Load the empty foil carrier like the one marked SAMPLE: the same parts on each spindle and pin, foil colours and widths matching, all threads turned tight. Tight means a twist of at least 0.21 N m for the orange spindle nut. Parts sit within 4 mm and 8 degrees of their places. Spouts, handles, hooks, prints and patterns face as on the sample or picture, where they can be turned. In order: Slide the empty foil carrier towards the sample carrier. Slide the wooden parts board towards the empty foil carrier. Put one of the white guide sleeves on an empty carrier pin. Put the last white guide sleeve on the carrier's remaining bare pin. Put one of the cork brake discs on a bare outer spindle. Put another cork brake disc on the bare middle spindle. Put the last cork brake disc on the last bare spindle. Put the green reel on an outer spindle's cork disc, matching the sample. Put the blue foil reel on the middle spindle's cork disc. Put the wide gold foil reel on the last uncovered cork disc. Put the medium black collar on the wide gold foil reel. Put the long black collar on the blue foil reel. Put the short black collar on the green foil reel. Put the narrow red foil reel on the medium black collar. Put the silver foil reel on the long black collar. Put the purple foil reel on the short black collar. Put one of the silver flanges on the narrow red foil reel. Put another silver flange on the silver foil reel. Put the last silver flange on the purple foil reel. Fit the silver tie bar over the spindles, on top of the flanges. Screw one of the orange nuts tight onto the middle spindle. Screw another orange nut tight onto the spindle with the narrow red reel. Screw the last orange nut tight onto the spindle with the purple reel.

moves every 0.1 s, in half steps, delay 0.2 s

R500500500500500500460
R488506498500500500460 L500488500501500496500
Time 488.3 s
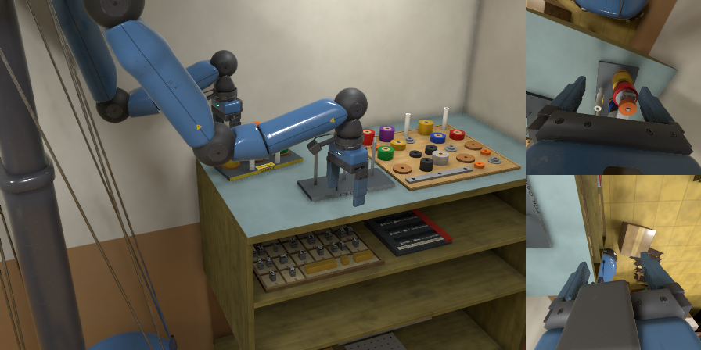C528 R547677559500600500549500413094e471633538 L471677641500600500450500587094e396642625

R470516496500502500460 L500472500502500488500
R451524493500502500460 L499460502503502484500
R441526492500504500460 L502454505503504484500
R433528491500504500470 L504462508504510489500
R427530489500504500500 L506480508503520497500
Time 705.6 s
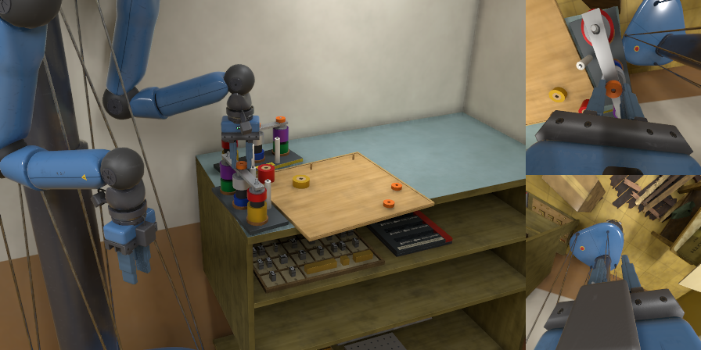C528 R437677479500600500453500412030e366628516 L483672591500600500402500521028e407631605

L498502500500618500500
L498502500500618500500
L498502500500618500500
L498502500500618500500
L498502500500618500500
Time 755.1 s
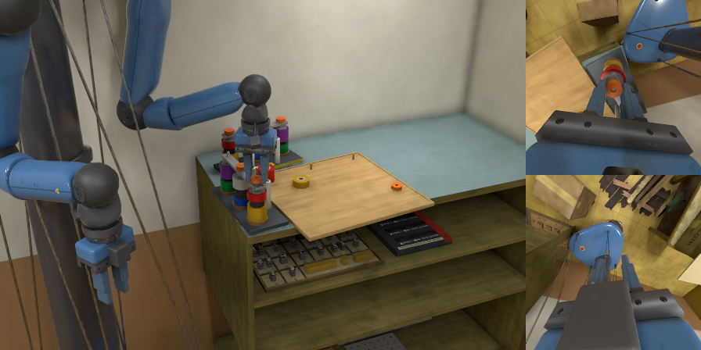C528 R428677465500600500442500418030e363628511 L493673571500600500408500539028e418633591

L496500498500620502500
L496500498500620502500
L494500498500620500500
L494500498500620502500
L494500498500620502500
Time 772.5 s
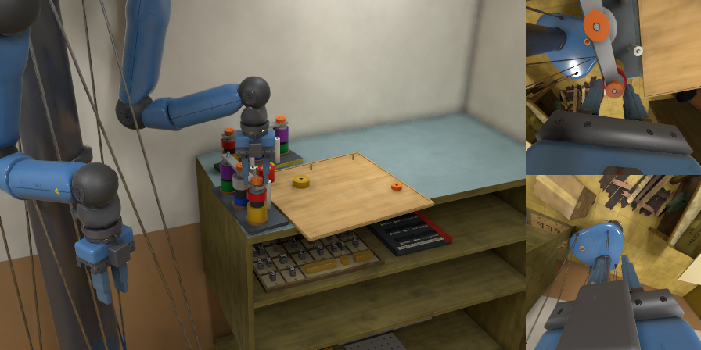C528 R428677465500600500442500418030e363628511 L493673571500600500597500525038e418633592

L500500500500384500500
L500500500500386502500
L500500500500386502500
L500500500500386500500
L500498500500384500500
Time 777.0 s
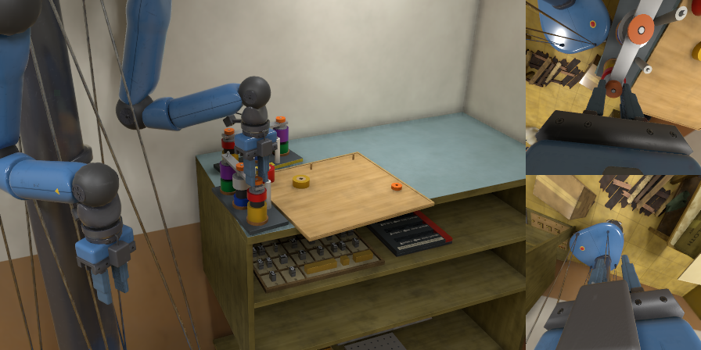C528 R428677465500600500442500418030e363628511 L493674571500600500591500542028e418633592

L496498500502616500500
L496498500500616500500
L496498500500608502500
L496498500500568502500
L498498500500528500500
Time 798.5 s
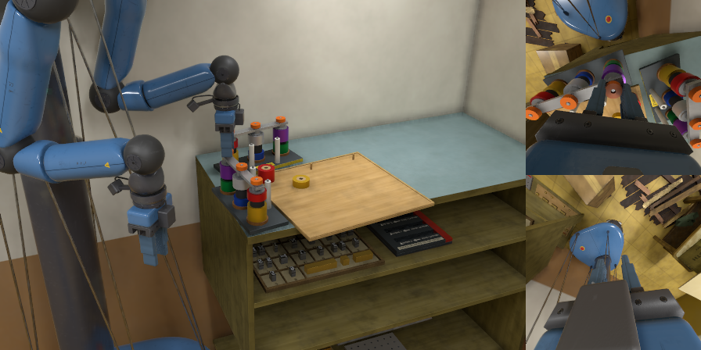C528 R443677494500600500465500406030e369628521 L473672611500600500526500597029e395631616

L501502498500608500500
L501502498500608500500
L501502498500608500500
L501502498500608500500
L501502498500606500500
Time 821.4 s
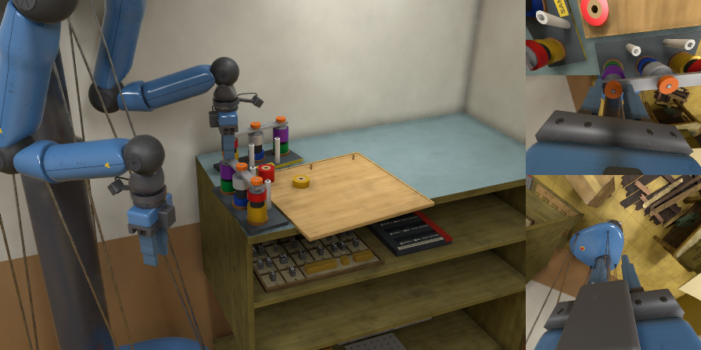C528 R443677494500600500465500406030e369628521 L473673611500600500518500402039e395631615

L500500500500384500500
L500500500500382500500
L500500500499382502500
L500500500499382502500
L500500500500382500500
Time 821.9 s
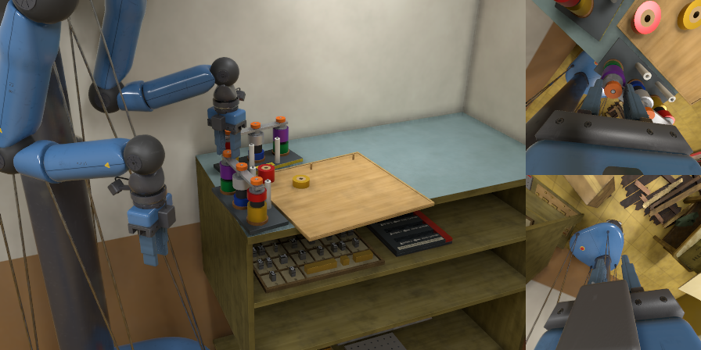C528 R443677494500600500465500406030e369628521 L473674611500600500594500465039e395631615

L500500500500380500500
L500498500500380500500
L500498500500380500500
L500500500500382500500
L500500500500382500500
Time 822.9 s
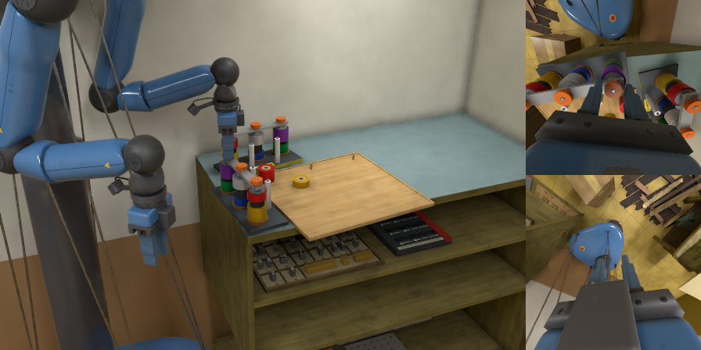C528 R443677494500600500465500406030e369628521 L473674611500600500469500595039e395631615

L500500500500380500500
L500500500500382500500
L500500500500382500500
L500498500500382500500
L500498500500390500479
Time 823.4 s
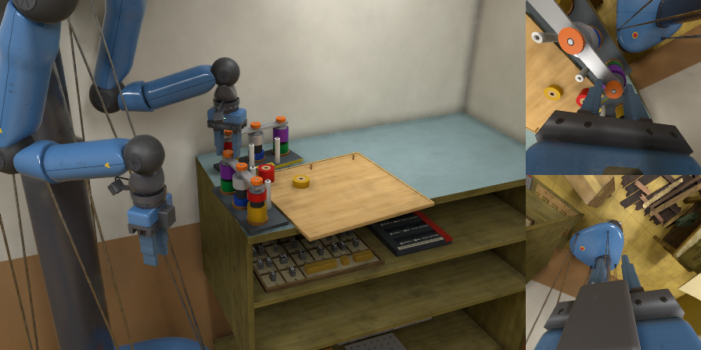C528 R443677494500600500465500406030e369628521 L473674611500600500401500513039e395631615

L500500500500428500500
L500500500500470500500
hold
hold
hold
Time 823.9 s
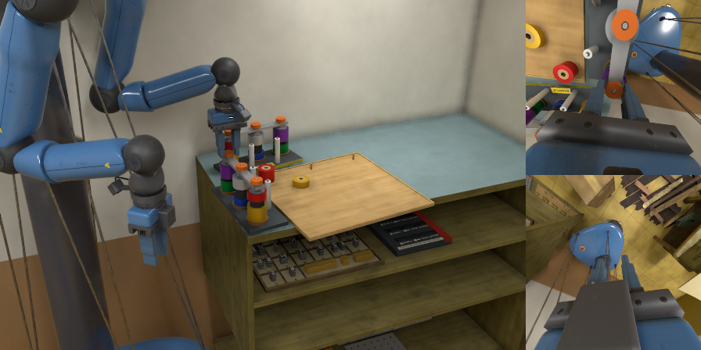C528 R443677494500600500465500406030e369628521 L473674611500600500409500459029e395631615

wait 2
L500500500501546498500
L500500500501592498500
L500500500500606500500
L500500500500608500500
L500500500500608500500
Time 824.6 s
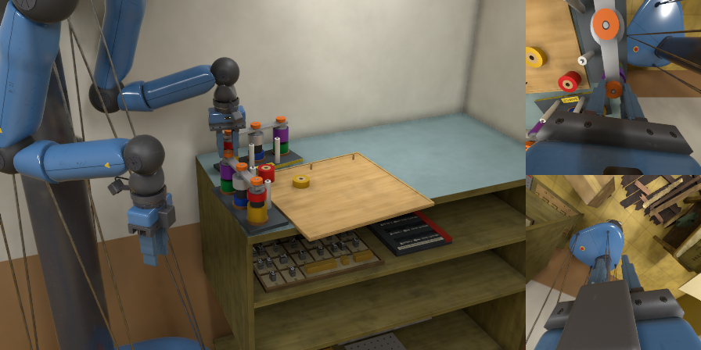C528 R443677494500600500465500406030e369628521 L473674611500600500400500502029e395631615

L500500500500608500500
L500500500500608500500
L500500500500608500500
L500500500500608500500
L500500500500608500500
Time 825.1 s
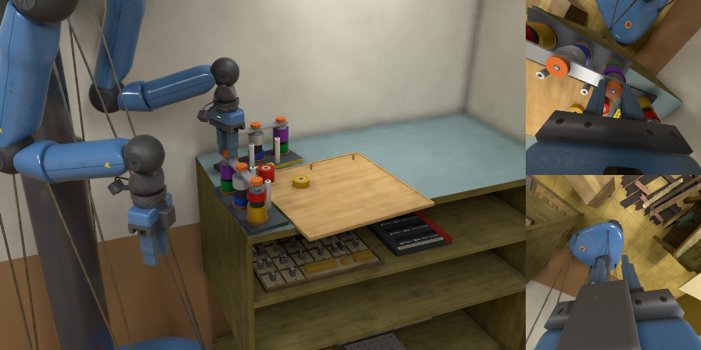C528 R443677494500600500465500406030e369628521 L473674611500600500449500586029e395631615

L500500500500608500500
L500500500500608500500
L500500500500608500500
L500500500500608500500
L500498500500610500500
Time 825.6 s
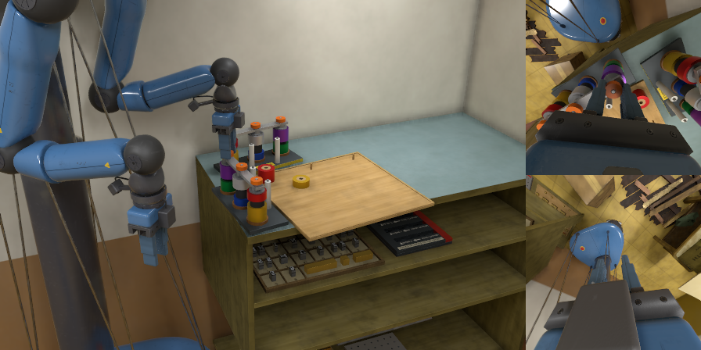C528 R443677494500600500465500406030e369628521 L473674611500600500547500588029e395631615

L500498500500610500500
L500498500500608500500
L500498500500608500500
L500498500500608500500
L500498500500600500500
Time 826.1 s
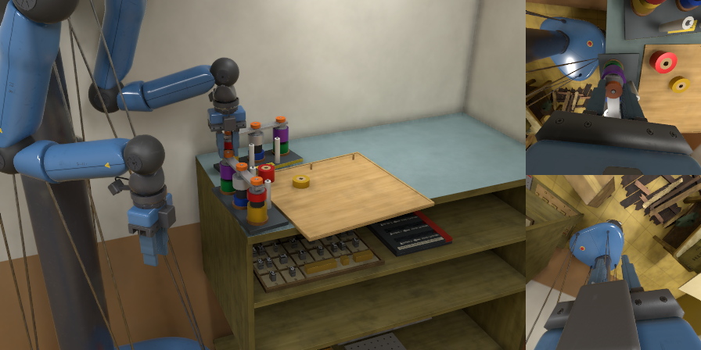C528 R443677494500600500465500406030e369628521 L473674611500600500600500506029e395631615

L500498500500566500500
L500498500500528500500
hold
hold
L500498500500514500500
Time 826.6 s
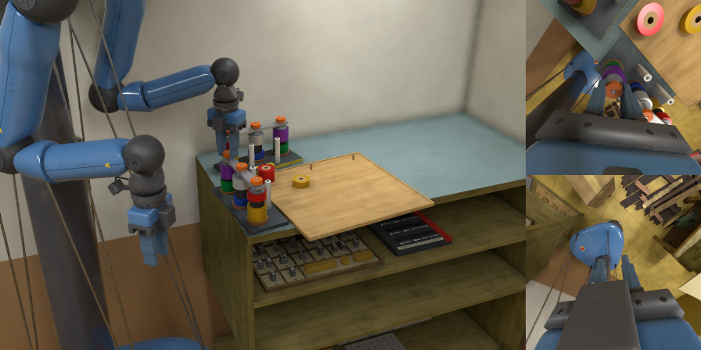C528 R443677494500600500465500406030e369628521 L473674611500600500585500448028e395631615

L500498500500528500500
L500498500500532500500
L500498500500532500500
L500498500500534500500
L501498498500534500500
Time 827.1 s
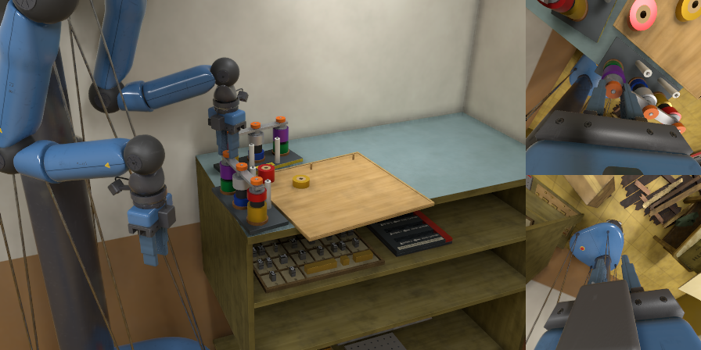C528 R443677494500600500465500406030e369628521 L473674611500600500574500433028e395631615

L501498498500534500500
L500498500500534500500
L500498500500534500500
L500498500500534500500
L500498500500526500500
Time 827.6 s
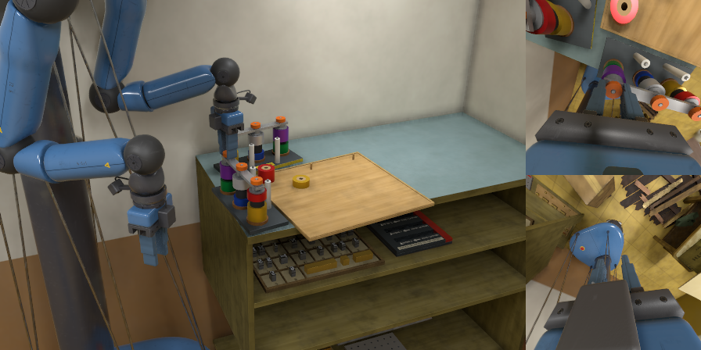C528 R443677494500600500465500406030e369628521 L473674611500600500551500414029e395631615

L500498500500516500500
L500498500500512500500
L500498500500512500500
L500500500500512500500
L500500500500514500500
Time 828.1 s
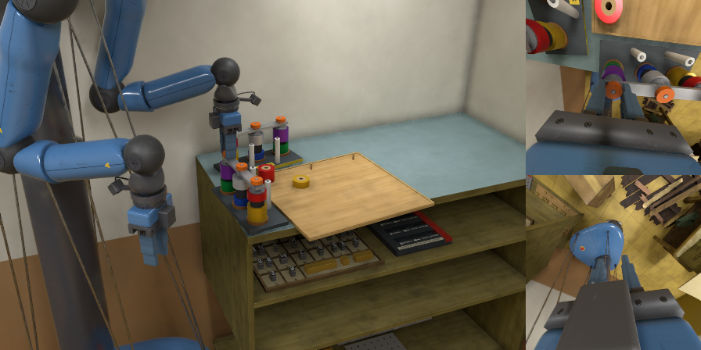C528 R443677494500600500465500406030e369628521 L473674611500600500535500406029e395631615

L498500499500522500500
L498500499500528500500
L500500500500520500500
hold
hold
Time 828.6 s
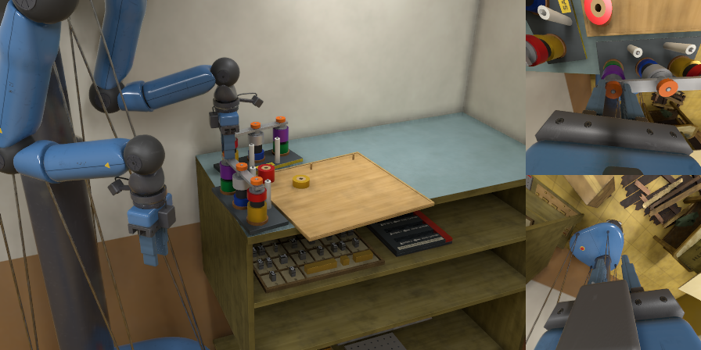C528 R443677494500600500465500406030e369628521 L473674611500600500518500402029e395631615

L500500500500500500510
L500500500500500500509
hold
hold
hold
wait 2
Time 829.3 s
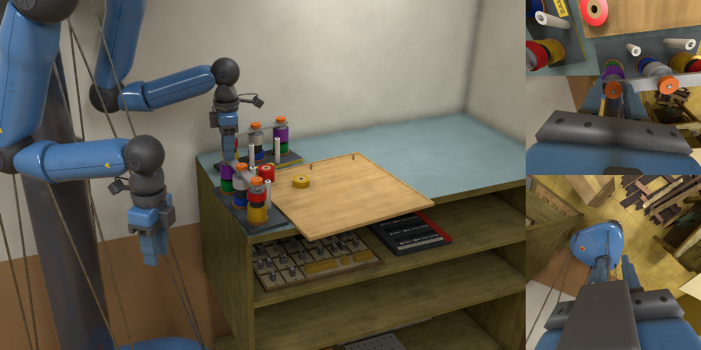C528 R443677494500600500465500406030e369628521 L473674611500600500517500401038e395631615

L500498500
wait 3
L500500500500452500500
L500500500500404500500
L500500500500388500500
L500500500500388500500
L498500499500386500500
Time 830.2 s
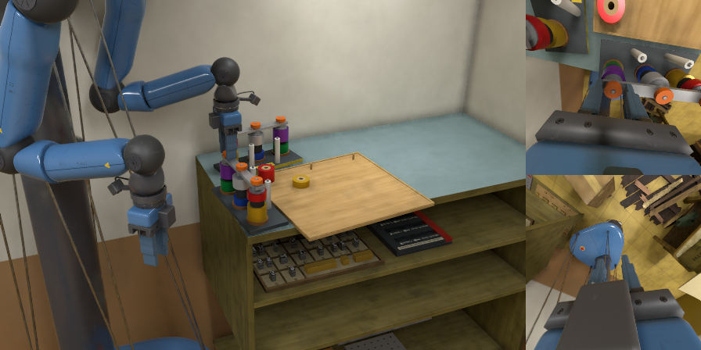C528 R443677494500600500465500406030e369628521 L473674611500600500559500419038e395631615

L498500499500394500480
L500500500500432500500
L500500500500474500500
L500500500500494500500
hold
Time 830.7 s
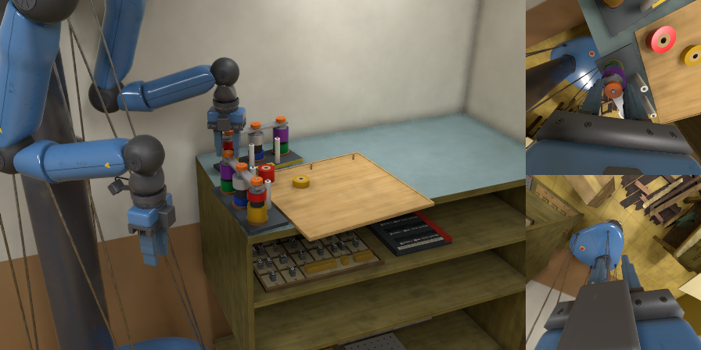C528 R443677494500600500465500406030e369628521 L473674611500600500599500489037e395631615

hold
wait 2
L500500500500514500500
L500500500500526500500
L500500500500532500500
L500500500500494500500
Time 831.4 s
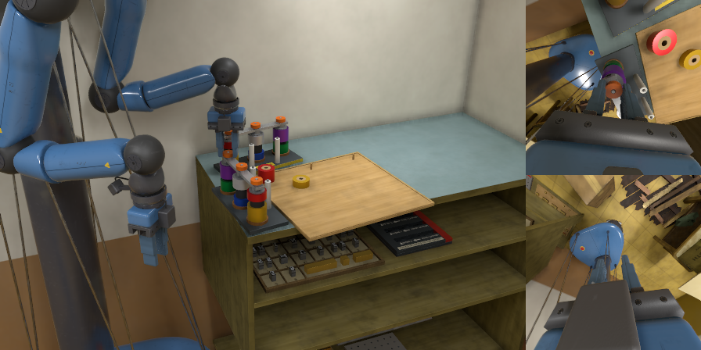C528 R443677494500600500465500406030e369628521 L473674611500600500599500484029e395631615

hold
hold
hold
hold
L500500500500532500500
L500498500500566500500
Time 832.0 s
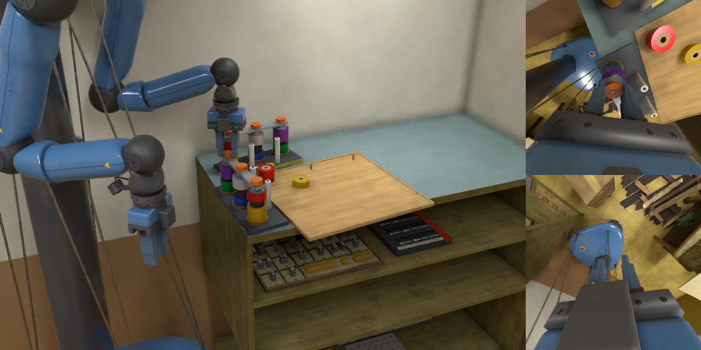C528 R443677494500600500465500406030e369628521 L473674611500600500599500484029e395631615

L500498500500578500500
L500498500500572500512
L500500500500554500500
L500500500500536500500
L500500500500520500500
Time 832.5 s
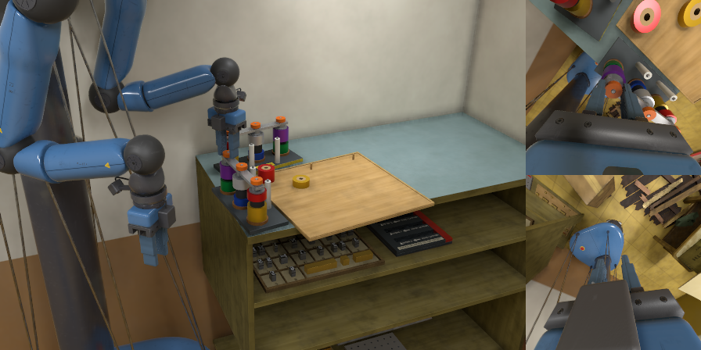C528 R443677494500600500465500406030e369628521 L473674611500600500575500434030e395631615

hold
hold
hold
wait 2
L500482500
L505466504501500498500
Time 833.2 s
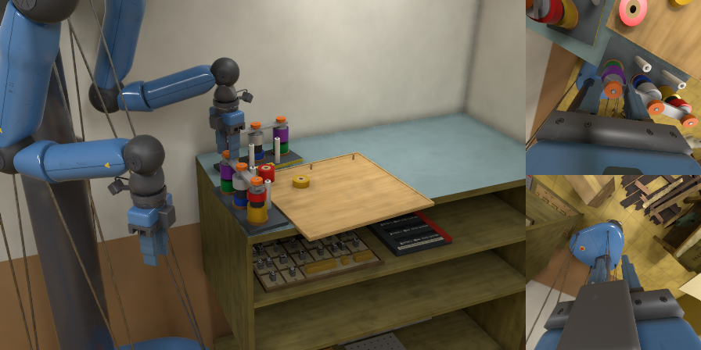C528 R443677494500600500465500406030e369628521 L473674611500600500567500426041e395631615

L525458514507500492500
L544458526512500487540
L553470533515500484540
L553484533515500484540
L539494522512500489540
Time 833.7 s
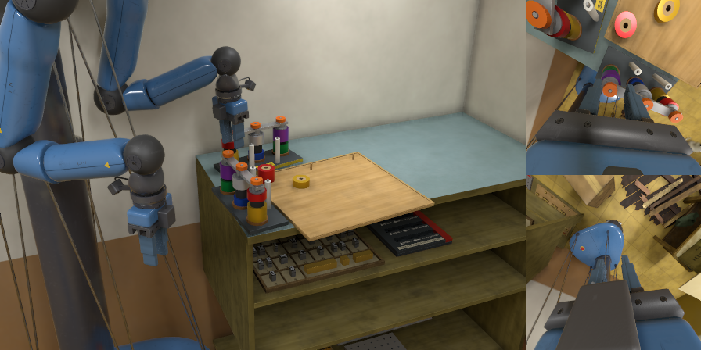C528 R443677494500600500465500406030e369628521 L480665615507600506567500425041e401633615

L525498514507500492533
L510500507
hold
hold
hold
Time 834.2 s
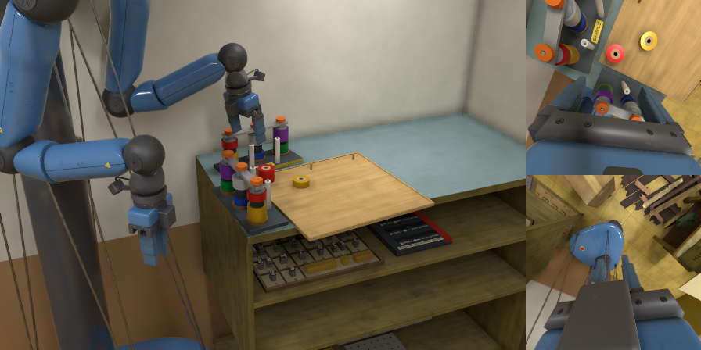C528 R443677494500600500465500406030e369628521 L487663620515598513567500425094e404634614

hold
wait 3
L501500498
hold
hold
hold
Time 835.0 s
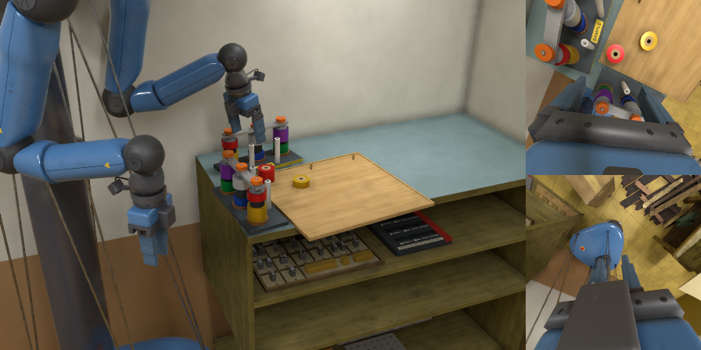C528 R443677494500600500465500406030e369628521 L487664619515598513567500425094e404634614

hold
hold
hold
hold
hold
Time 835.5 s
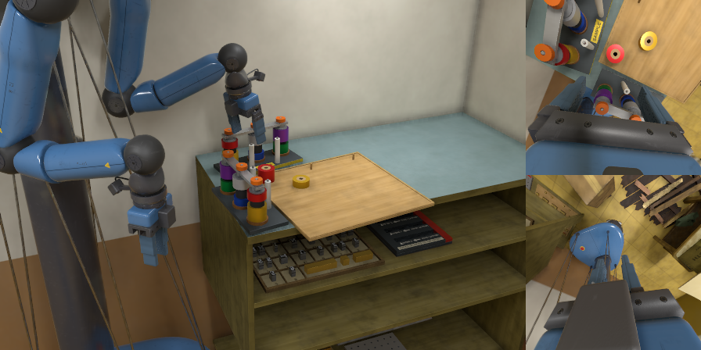C528 R443677494500600500465500406030e369628521 L487664619515598513567499425094e404634614

hold
hold
hold
hold
hold
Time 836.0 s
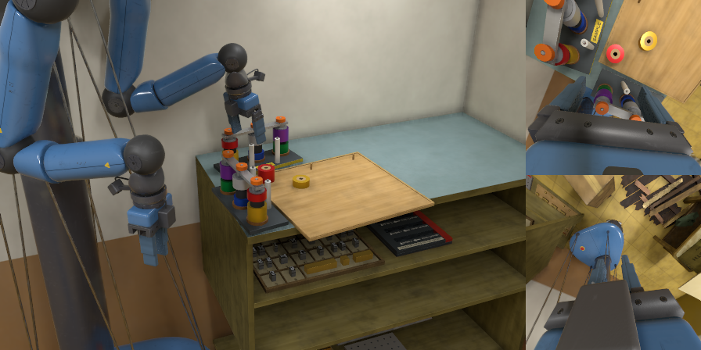C528 R443677494500600500465500406030e369628521 L487664619515598513567499425094e404634614

done
